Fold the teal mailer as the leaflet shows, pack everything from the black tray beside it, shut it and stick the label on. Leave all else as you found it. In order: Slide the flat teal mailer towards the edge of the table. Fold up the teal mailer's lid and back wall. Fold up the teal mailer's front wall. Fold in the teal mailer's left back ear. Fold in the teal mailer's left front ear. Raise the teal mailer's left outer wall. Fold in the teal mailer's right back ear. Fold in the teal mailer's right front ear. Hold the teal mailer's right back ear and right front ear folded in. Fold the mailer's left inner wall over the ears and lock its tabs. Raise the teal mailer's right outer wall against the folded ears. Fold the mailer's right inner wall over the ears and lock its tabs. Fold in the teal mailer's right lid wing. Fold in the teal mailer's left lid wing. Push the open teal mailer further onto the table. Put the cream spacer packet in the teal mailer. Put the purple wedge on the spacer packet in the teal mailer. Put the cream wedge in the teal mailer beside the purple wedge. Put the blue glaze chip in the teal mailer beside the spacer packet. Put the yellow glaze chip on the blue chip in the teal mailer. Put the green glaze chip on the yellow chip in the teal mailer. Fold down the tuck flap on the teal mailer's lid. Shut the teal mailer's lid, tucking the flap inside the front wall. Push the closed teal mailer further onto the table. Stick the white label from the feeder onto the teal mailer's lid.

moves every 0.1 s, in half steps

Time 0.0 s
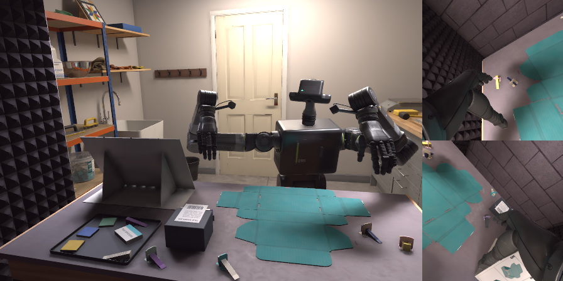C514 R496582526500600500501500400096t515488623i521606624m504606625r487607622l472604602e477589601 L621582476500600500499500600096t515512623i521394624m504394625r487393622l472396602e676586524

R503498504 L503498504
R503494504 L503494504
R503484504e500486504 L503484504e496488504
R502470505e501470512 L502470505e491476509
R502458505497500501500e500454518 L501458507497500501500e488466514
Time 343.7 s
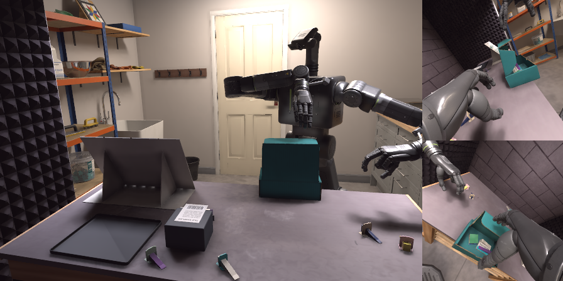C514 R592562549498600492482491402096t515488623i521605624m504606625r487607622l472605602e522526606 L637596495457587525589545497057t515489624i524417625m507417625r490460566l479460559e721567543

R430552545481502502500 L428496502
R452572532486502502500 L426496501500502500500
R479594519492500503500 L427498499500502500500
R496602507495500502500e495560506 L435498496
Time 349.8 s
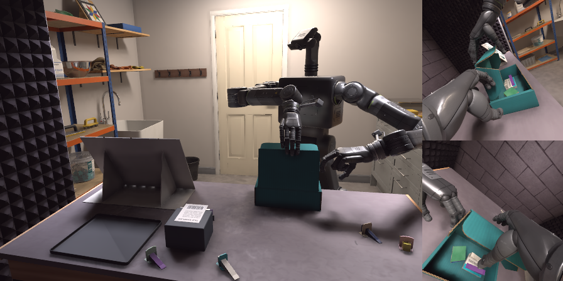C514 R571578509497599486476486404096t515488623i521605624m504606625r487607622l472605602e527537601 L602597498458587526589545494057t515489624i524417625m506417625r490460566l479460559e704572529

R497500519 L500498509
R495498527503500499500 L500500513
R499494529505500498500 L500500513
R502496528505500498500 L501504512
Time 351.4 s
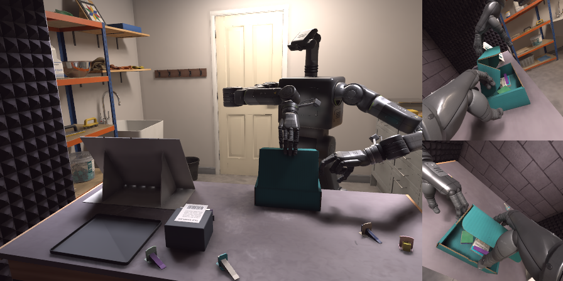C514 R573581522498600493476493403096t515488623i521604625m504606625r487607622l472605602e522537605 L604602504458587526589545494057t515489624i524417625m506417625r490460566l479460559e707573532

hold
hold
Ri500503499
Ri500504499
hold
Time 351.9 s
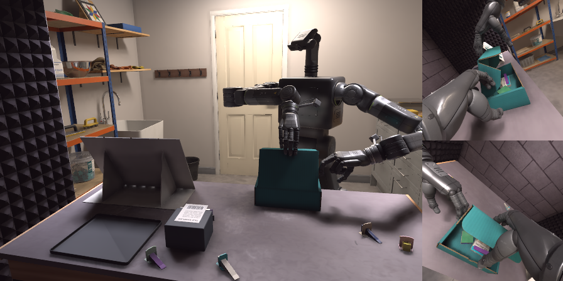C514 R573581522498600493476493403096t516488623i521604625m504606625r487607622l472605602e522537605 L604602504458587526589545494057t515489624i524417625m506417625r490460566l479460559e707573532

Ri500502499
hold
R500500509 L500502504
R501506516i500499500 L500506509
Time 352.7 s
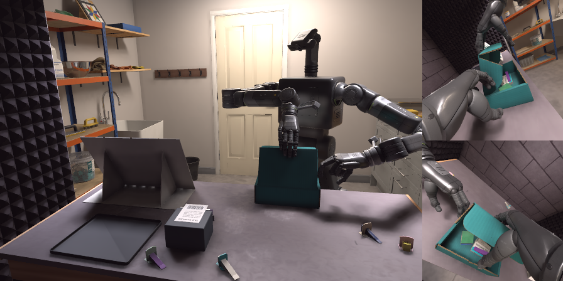C514 R574584526498600493476493403096t516488623i521607624m504607625r487607622l472605602e521539607 L604605506458587526589545494058t515489624i524417625m506417625r490460566l479460559e708574533

R504516515i500497501 L502510510
R502514514 L501510507
R501510512 L499508506
Ri501501500 L500502504
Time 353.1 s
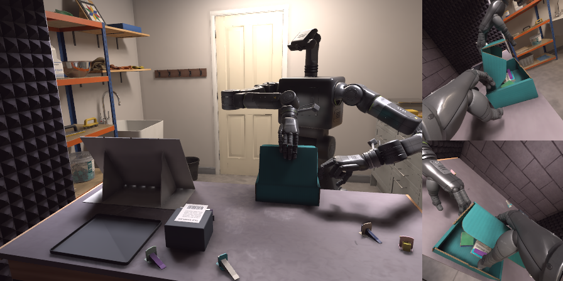C514 R574587528498600493476493403096t516488623i521603625m504606625r487607622l472605602e520541607 L604607507458587526589545494058t515489624i524417625m506417625r490460566l479460559e708575534

Ri501502499
R501498503
Ri500502499
hold
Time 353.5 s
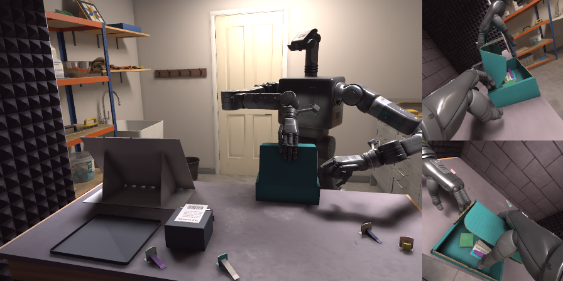C514 R574587528498600493476493403096t516488623i521606624m504606625r487607622l472605602e520541607 L604607507458587526589545494058t515489624i524417625m506417625r490460566l479460559e708575534

hold
Ri500499500
hold
hold
Ri500499501
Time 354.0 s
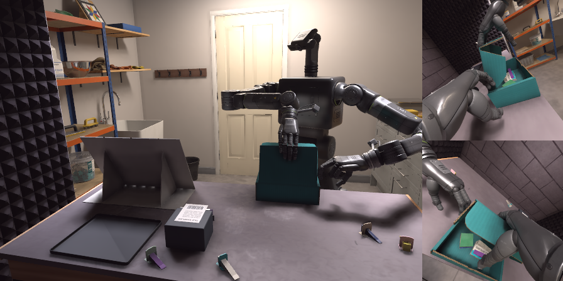C514 R574587528498600493476493403096t516488623i521605624m504606625r487607622l472605602e520541607 L604607507458587526589545494058t515489624i524417625m506417625r490460566l479460559e708575534

Ri500498501
Ri499496501
Ri499496501
Ri499494502
Ri500494502
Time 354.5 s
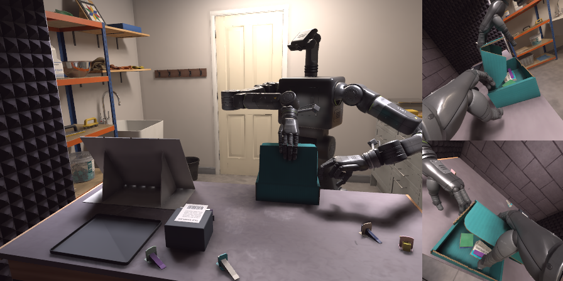C514 R574587528498600493476493403096t516488623i521603625m504606625r487607622l472605602e520541607 L604607507458587526589545494058t515489624i524417625m506417625r490460566l479460559e708575534

Ri500493502
Ri500497500
Ri500499500
hold
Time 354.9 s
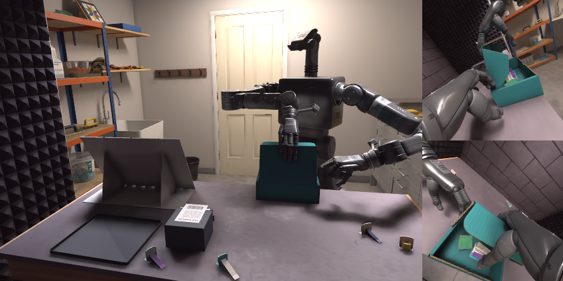C514 R575587528498600493476493403096t516488623i521599626m504606625r487607622l472605602e520541607 L604607507458587526589545494058t515489624i524417625m506417625r490460566l479460559e708575534

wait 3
Ri500498500
hold
hold
Ri500498501
Ri500497501
Ri500496501
Ri500496501
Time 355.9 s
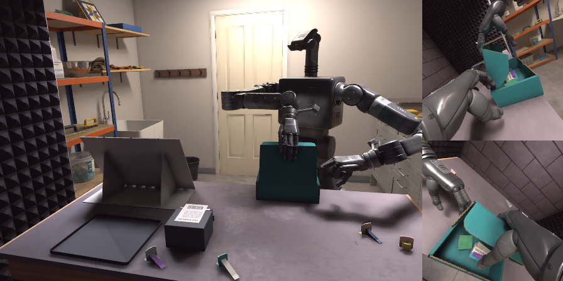C514 R574587528498600493476493403096t516488623i521599626m504606625r487607622l472605602e520541607 L604607507458587526589545494058t515489624i524417625m506417625r490460566l479460559e708575534

hold
Ri500497501
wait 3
Ri500498500
Ri500499500
hold
hold
Ri500499500
hold
Ri500499500
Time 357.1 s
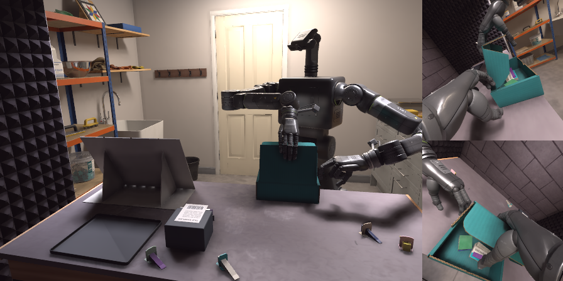C514 R574587528498600493476493403096t516488623i521598626m504606625r487607622l472605602e520541607 L604607507458587526589545494058t515489624i524417625m506417625r490460566l479460559e708575534

hold
hold
hold
R497490487i500498501 L526488502500498500500t500502500i500498500m500498500
R498482472i500497501 L546480503503494504500t500508500i500492500m500493500e541464521
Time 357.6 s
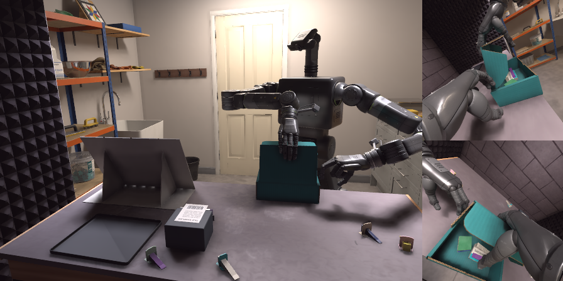C514 R574586526498600493476493403096t516488623i521597626m504606625r487607622l472605602e520541607 L607606507458587526589545495059t515490624i524416625m506416625r490460566l479460559e709574534

R504476466498500499500 L546480512508486511500t500513500i500487500m500487500
R512476472i500504499 L528490521515478519500t500517500i500484500m500484500
R523480480495500502500i500508498 L511498528518474522500t500516499i500487500m500484500
R533478488492500503500i500508498 L503500529520472523500
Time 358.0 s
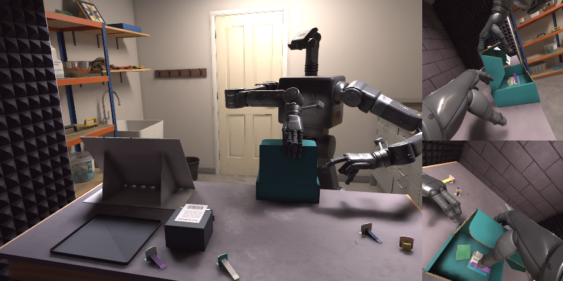C514 R576583521498600492476492403096t516488623i521600626m504606625r487607622l472605602e524539603 L611604510446580527584554510094t515508624i524399625m506399626r490460566l479460559e718573543

R539476493490500502500i500506498 L502500528518472522500i500495499
R537478494490500502500 L502502528518472522500
R526484497 L499500529518472522500e511544572
L499502529520472523500
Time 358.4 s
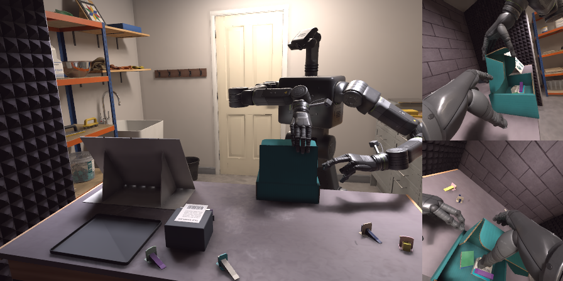C514 R584579519497599486476486404096t516488623i521606624m504606625r487607622l472605602e528538600 L611604515428565523568564535096t515512623i524394624m506394626r490460566l479460559e721582557

L499502529520472523500
L499502529518472522500
L499500529518472522500
L501500530520472523500
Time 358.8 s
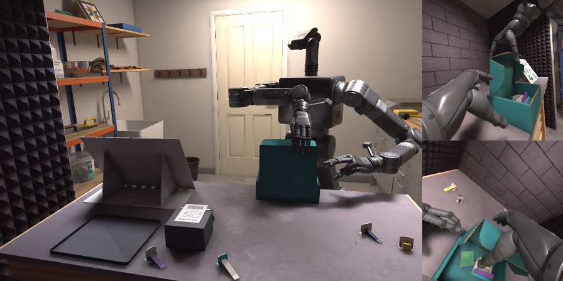C514 R583579519497599486476486404096t516488623i521606624m504606625r487607622l472605602e528537600 L611604520415550515549568555096t515512623i524394624m506394626r490460566l479460559e720591574

L499502529520472523500
L499502529518472522500
L498502530518472522500
L497502528518472522500
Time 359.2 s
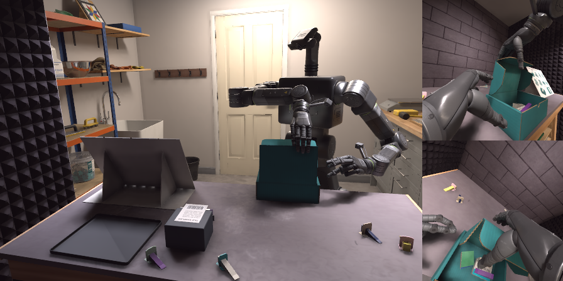C514 R584579519497599486476486404096t516488623i521606624m504606625r487607622l472605602e529537600 L611604525406535503527566571096t515512623i524394624m506394626r490460566l479460559e714599595

L495502529520472523500e448524599
Re501492498 L491504527519474521500e443520595
L483508521512482515500e449516566
L474510512505490507500e459514533
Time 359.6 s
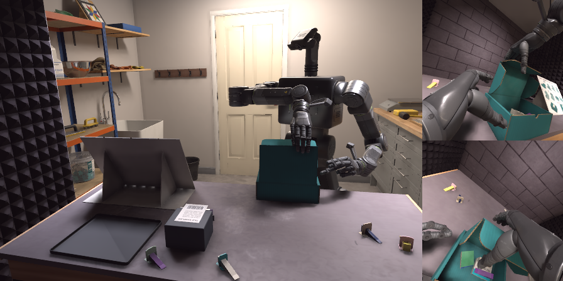C514 R584579519497599486476486404096t516488623i521606624m504606625r487607622l472605602e529537600 L609605529403523492508560580096t515512623i524394624m506394626r490460566l479460559e703604613

L469508504
L468506502
L470502501
L472500502
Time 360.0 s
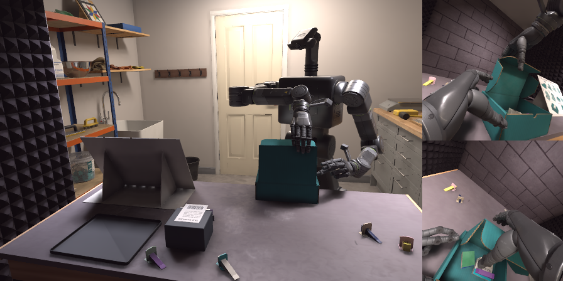C514 R584579519497599486476486404096t516488623i521606624m504606625r487607622l472605602e529536600 L603606529403522491506560580096t515512623i524394624m506394626r490460566l479460559e698606613

L475498501500500500500
L480498499
hold
hold
